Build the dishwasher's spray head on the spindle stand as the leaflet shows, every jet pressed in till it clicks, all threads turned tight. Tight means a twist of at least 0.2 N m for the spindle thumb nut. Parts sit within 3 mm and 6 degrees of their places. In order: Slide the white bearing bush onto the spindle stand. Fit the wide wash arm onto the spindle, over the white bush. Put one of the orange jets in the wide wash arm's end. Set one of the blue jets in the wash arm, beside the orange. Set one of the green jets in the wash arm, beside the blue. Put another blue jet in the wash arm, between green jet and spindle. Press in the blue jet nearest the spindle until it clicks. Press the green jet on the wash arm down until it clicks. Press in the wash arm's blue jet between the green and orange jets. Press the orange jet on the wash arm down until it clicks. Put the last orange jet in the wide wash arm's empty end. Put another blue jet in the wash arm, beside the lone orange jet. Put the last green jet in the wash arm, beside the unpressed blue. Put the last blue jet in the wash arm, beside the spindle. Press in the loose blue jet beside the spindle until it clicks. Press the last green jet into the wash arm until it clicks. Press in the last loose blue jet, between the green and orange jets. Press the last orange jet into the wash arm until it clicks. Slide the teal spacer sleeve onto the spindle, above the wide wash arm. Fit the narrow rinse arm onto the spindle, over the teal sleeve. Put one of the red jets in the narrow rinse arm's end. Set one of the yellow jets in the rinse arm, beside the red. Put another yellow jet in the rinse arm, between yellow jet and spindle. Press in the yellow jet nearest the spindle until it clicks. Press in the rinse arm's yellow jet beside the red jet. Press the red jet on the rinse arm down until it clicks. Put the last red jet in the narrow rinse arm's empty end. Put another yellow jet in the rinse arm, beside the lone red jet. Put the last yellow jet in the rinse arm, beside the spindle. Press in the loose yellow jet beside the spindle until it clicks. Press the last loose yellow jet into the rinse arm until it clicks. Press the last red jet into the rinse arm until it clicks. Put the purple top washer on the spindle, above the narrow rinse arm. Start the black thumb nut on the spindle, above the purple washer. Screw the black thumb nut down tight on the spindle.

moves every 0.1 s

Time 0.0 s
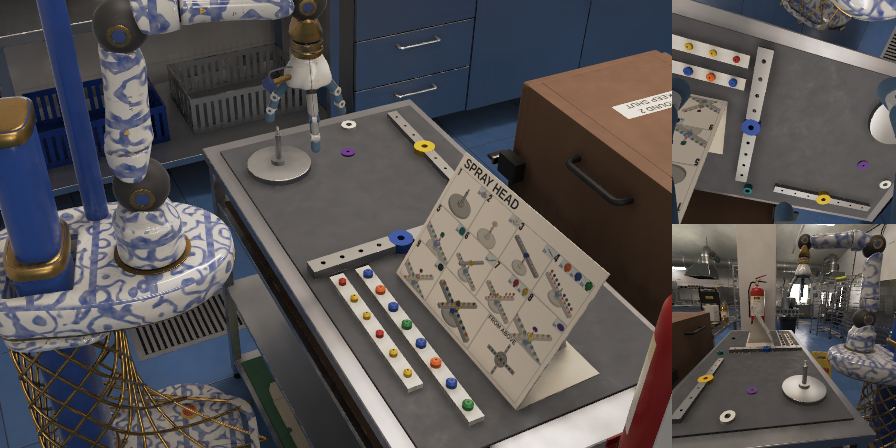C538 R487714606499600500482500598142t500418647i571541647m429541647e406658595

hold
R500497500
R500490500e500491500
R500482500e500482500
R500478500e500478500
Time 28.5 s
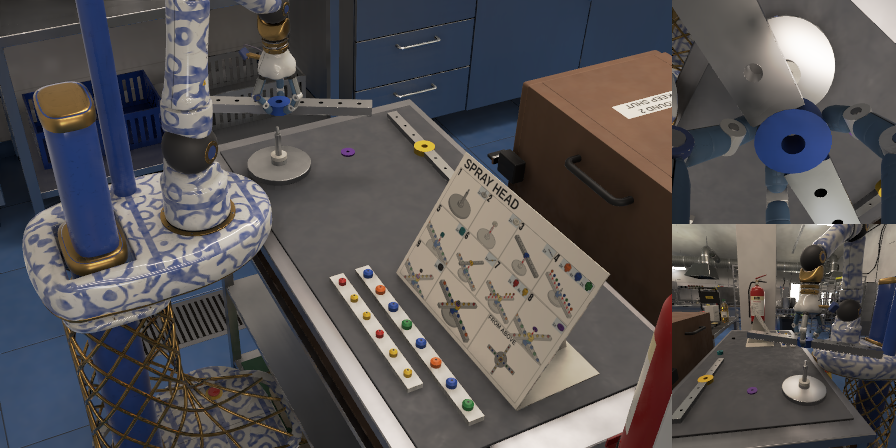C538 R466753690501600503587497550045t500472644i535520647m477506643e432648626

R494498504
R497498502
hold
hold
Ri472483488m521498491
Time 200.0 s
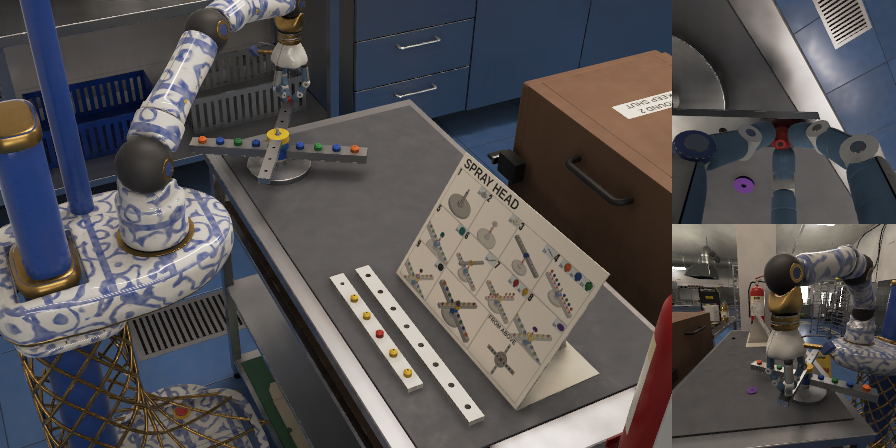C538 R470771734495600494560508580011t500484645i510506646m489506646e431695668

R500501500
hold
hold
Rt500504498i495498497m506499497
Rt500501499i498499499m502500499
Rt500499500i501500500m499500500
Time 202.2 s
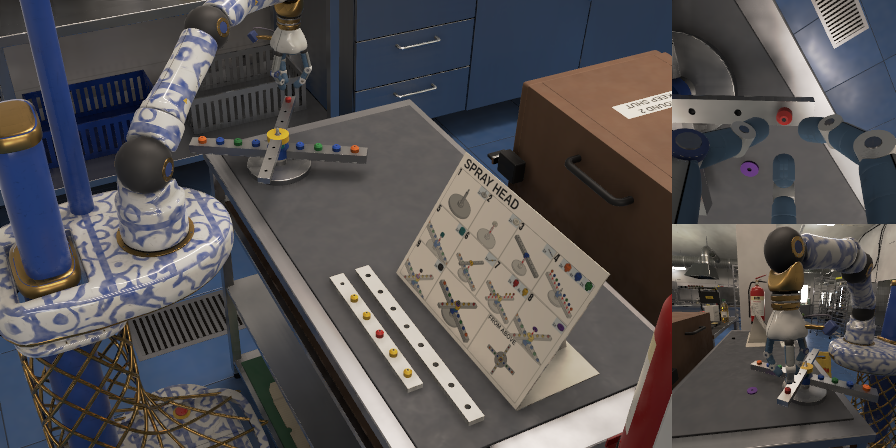C538 R470761734495600494560507580027t500478646i518511646m482510646e432693667

R501499496
R505495480
R509491461
R511489449
R512491446
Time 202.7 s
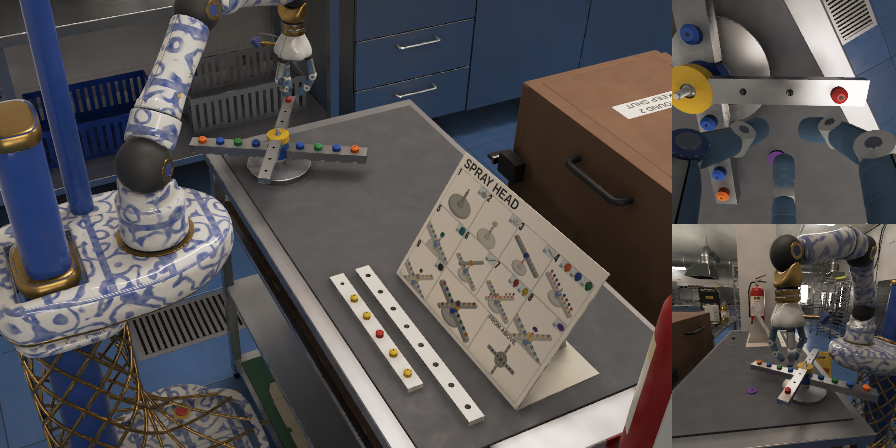C538 R473758717495600495560507580027t500478646i518511646m482510646e429678658

R512494447500500499500e492467470
R512496446e492471471
R512497445
R512499446
R513501446500500500500
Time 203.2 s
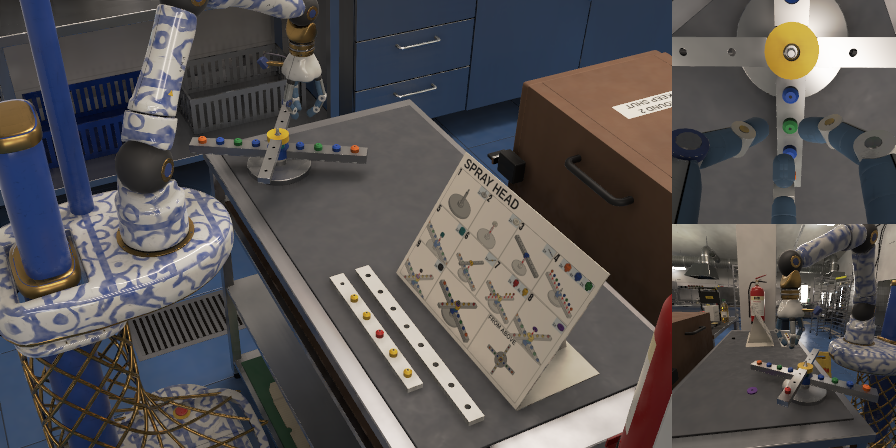C538 R480757688496600496560505580027t500478646i518511646m482510646e426663641

R512503447
R512504447
R512505446499501499500
R512506446500500499500
R512508446
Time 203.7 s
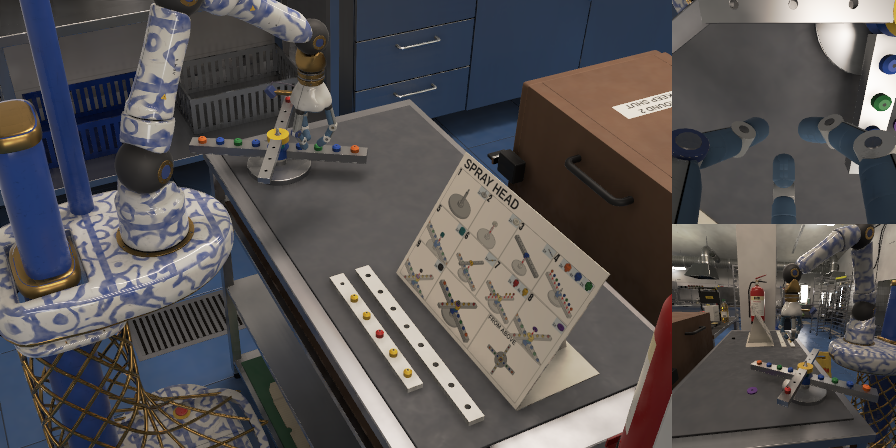C538 R486760659497600498560504580027t500478646i518511646m482510646e427655627

R513509447500500500500
R513510447
R512510448500500499500
R512511448e505498490
R512512447500500499500
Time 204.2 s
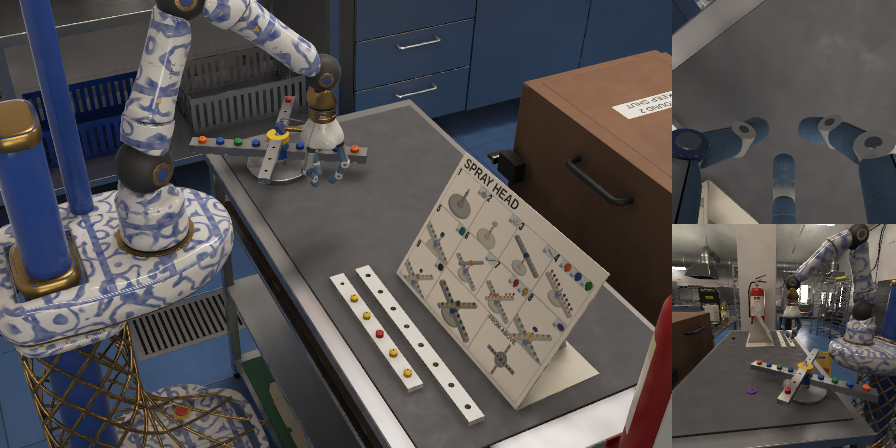C538 R493765631498600499560502580027t500478646i518511646m482510646e430653618

R512512449
R513512449500500499500
R513513448
R513514448
R513514449500501499500
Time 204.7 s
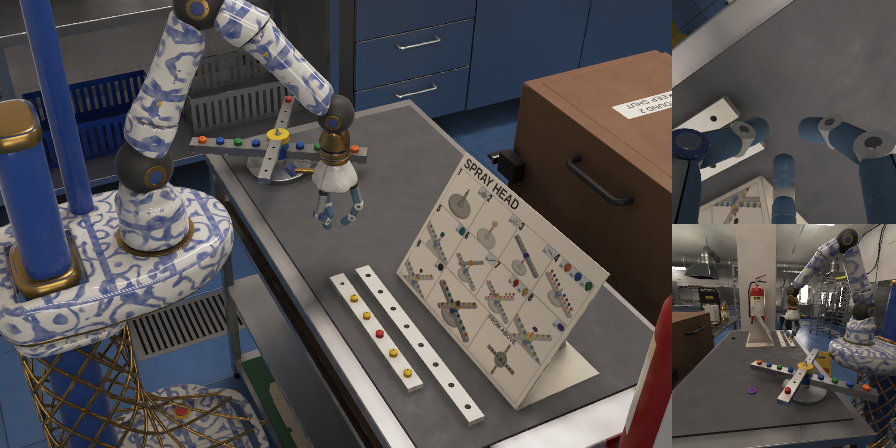C538 R499773603499600500560501580027t500478646i518511646m482510646e439655613

R513514449
R513515448
R513515450
R513515451499500499500
R512513456e523514485
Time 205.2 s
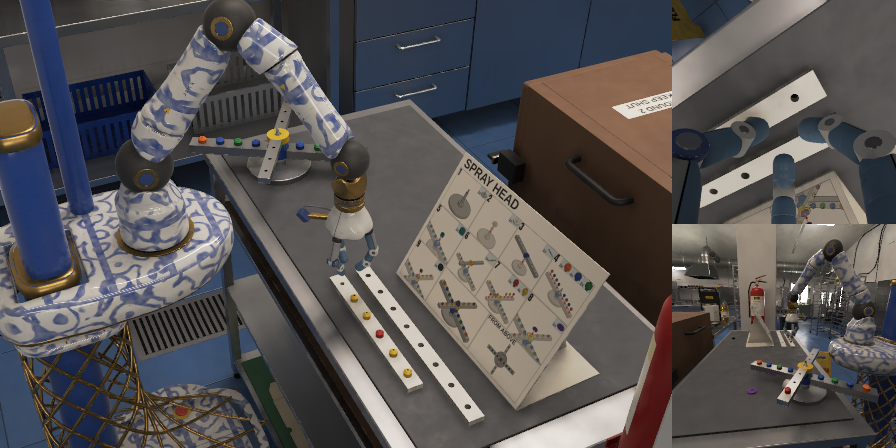C538 R506781575499600500560501580027t500478646i518511646m482510646e453661604

R510510464500500499500e518512487
R506506480
hold
R500499500
hold
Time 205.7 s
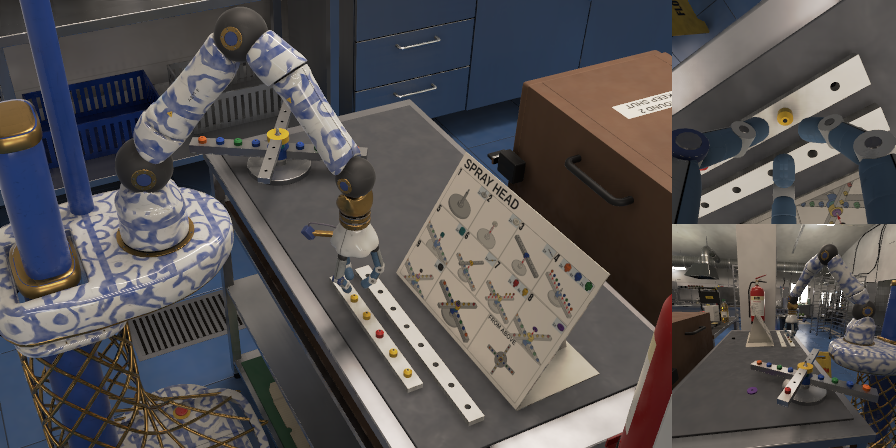C538 R508783568500600500560500580027t500478646i518511646m482510646e458665600

R500501500
R500509501
R500517502
R500518501
R500513500
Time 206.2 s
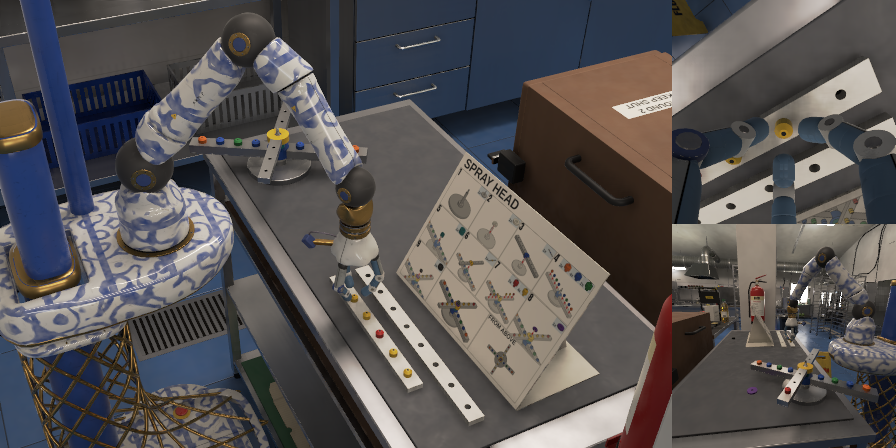C538 R508790569500600500560500580027t500478646i518511646m482510646e461667600

R500510500
R500510500
R500506500
hold
hold
Rt500502500i498499500m502499500
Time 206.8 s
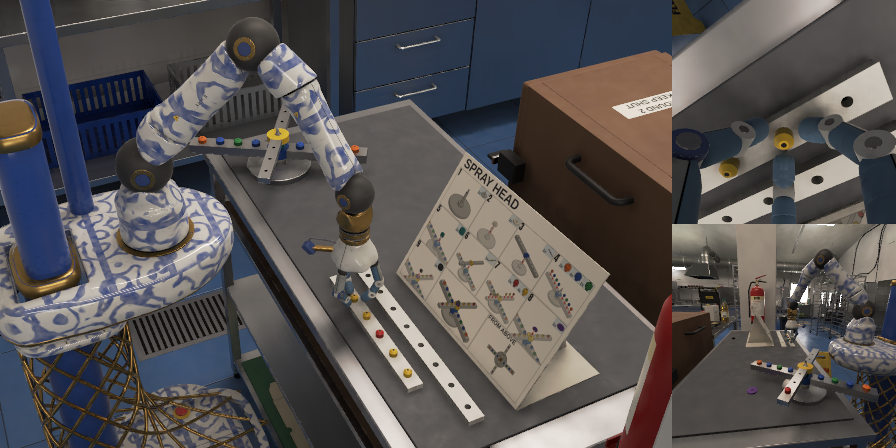C538 R508793569500600500560500580027t500478646i518511646m482510646e463669599

Rt500504500i496498500m504498500
hold
Rt500504500i496498500m504498500
Rt500504500i496498500m504498500
Rt500504500i496498500m504498500
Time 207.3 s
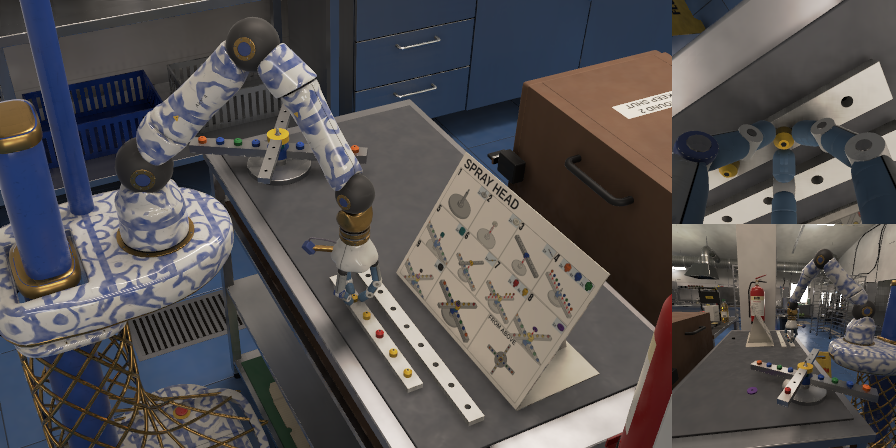C538 R508793569500600500560500580015t500484646i513508647m487508647e463669599

Rt500504500i496497500m504498500
Rt500501500i498499499m502499499
Rt500503498i494496496m506497496
Rt500506497i491495495m508495495
R500499500i492495496
R500496500
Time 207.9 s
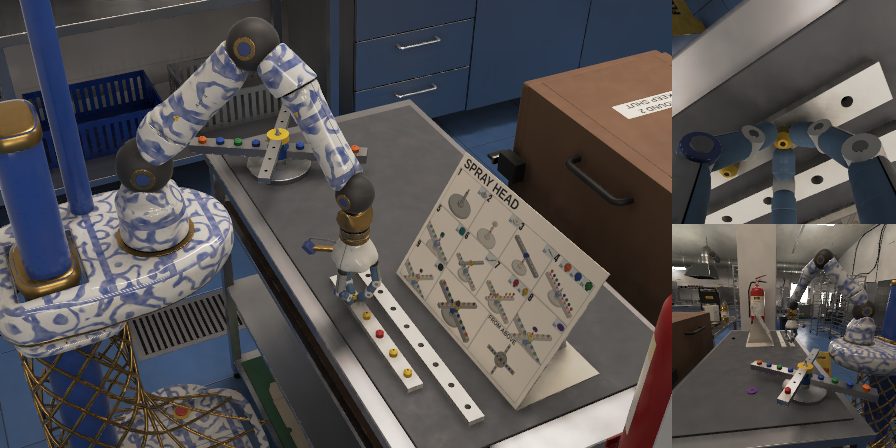C538 R508793569500600500560500580011t500486646i512507646m488506646e463669599

R500491500i493496496
R500485500
R499481500
R499478500
R500478500
